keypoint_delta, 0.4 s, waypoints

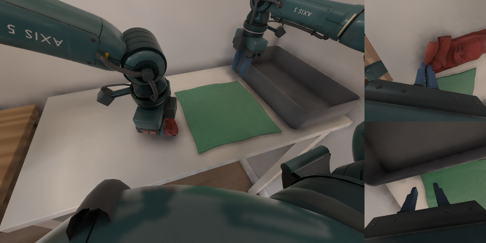R 205 309 514, -8 100 -2, 27 0 -96, 40. L -57 317 249, 1 99 15, 15 -15 98, 4. Base. Head -23 49. Camera 1170, 0 76 65, 100 0 0

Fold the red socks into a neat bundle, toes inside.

R500500500 L489441552491499500501498508 B500500500 E501500
